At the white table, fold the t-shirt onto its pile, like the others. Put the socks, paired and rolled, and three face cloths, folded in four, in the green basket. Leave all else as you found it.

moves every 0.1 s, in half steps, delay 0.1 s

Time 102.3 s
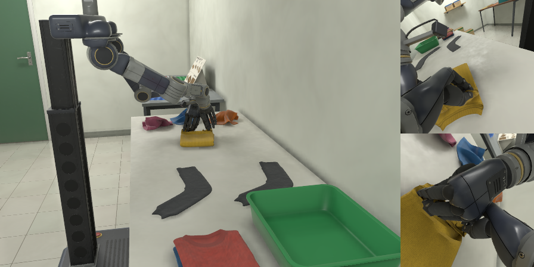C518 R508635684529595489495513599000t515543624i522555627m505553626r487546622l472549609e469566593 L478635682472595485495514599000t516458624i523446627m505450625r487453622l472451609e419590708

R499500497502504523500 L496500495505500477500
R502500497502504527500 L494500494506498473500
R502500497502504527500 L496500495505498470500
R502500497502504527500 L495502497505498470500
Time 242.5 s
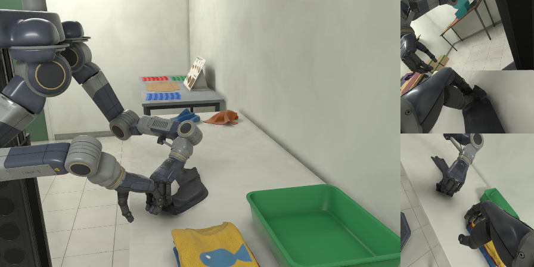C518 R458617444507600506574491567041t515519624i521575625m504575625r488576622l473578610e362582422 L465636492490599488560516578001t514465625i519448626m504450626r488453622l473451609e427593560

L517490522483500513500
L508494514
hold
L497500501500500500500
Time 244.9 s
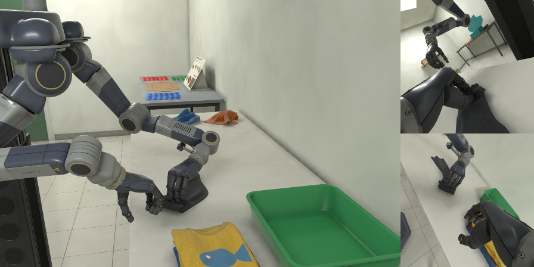C518 R458617444507600506574491567041t515519624i521575625m504575625r488576622l473578610e362582422 L474639503473590465554544571001t514465625i519447626m504450626r488453622l473451609e436587560

L499500502508500491500t503485494i501507497m500502497r499494500l498494501
L499500502511500490500t502501499i502493500m500488500r499487501l498484502
L501498503510500492500t501512500i501483500m500483500r499478500l500477501
L501500503512500493500t501515500i500482500m500486499r501485500l501483499
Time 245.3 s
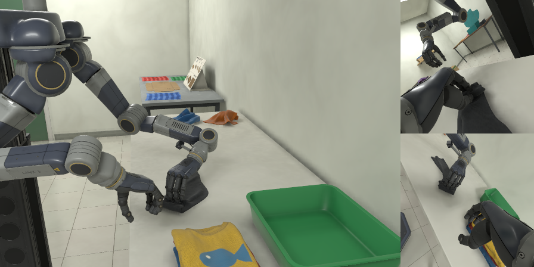C518 R458617444507600506574491567041t515519624i521575625m504575625r488576622l473578610e362582422 L474639503478593471557536574006t515464624i521443626m504443626r487444622l471440610e434588561

L501500503512500493500i500487499m500489499r501491499l501492499
L500500504511500490500t500505500i500496499r500495499l500497499
L500500504511500490500t500501500r500496500
L503500507512500489500
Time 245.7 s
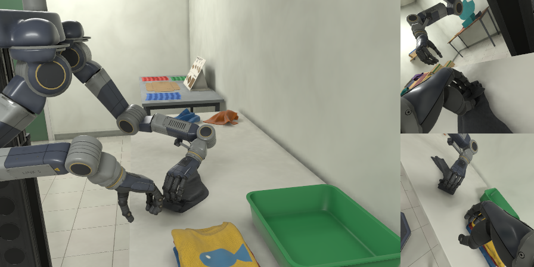C518 R458617444507600506574491567041t515519624i521575625m504575625r488576622l473578610e362582422 L475640504484597479559526577034t515478624i521428625m504429625r488430621l472428609e433589562

L505500510515500488500
L506498513517500487500
L507498512517500487500
L505500510516500486500
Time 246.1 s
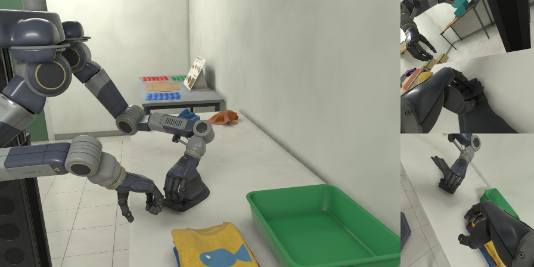C518 R458617444507600506574491567041t515519624i521575625m504575625r488576622l473578610e362582422 L476640507492599489560513579034t515478624i521429625m504429625r488429622l472427609e432589563

L505500510515500488500t500497500i500501500r500505500l500504500
L503498507509500494500t500493499i500503500m500502500
Lt501490498i500505499m500503499l500504500
Lt500493499r500502500l500503500
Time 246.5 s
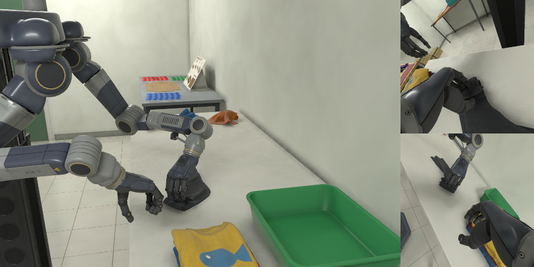C518 R458617444507600506574491567041t515519624i521575625m504575625r488576622l473578610e362582422 L478640509500600500561500579028t515473623i521430625m504430625r488433622l472430609e431590564

Lt500498500i500502500m500502500r500502500
Lt500502501i500500501m500500501
L496490500502500497500t500505501i500498501m500498501r500499500l500499500
L494478498505500496500t500509501i500494500m500495500r500493500l500493500
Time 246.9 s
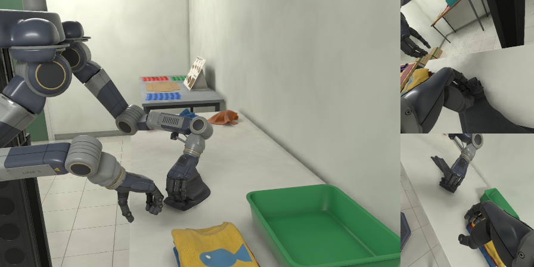C518 R458617444507600506574491567041t515519624i521575625m504575625r488576622l473578610e362582422 L478640509500600500561500579023t516470623i521433625m504431625r488435622l472433609e432590564

L494472498507500497500t499512501i500491500m500492500r500489500l500488500
L495472497505500496500t499511501i500492500m500493500r500489500
L485474486506500494500i500495500l500494500
L475478472509500494500t500503500
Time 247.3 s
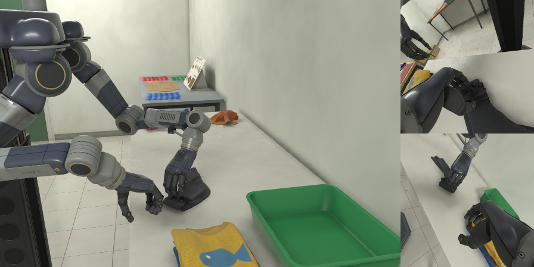C518 R458617444507600506574491567041t515519624i521575625m504575625r488576622l473578610e362582422 L477634508504600504561494579044t515482625i521424625m504423625r488423622l472421609e431590564

L470480465509500494500
L470480465509500494500e503500492
L479486477505500496500
L491494492
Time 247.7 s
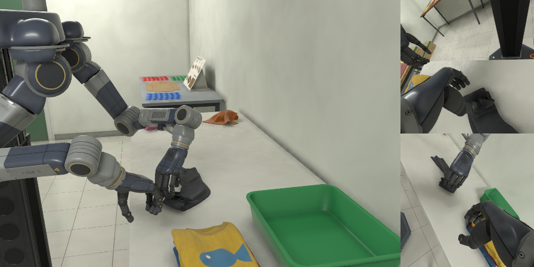C518 R458618444507600506574491567041t515519624i521575625m504575625r488576622l473578610e362582422 L472630501508599511561486578046t515484624i521422625m504422625r488422622l472420609e431590563

hold
hold
L500508500506502494500
L503516499514502490500
